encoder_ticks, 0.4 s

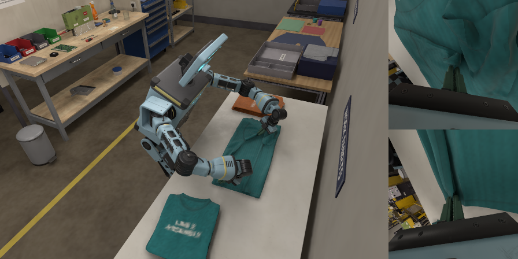R joints 108 41 -100 80 -70 102 -52, 448 -277 828, -61 0 -79, 79 3 -61, 4. L joints 101 25 -82 61 94 -107 -84, 534 205 833, -47 -1 -88, 75 -53 -40, 3. Torso joints 402. Base. Camera 780 -1192 2013, -36 68 -64, 90 44 -3
3275,2510,909,2958,1249,3207,1455,4,3202,2329,1116,2744,3122,834,1094,3,402,0,0,2048

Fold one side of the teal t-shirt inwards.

3276,2509,909,2955,1251,3209,1453,2,3203,2328,1117,2744,3121,833,1095,2,403,0,0,2048
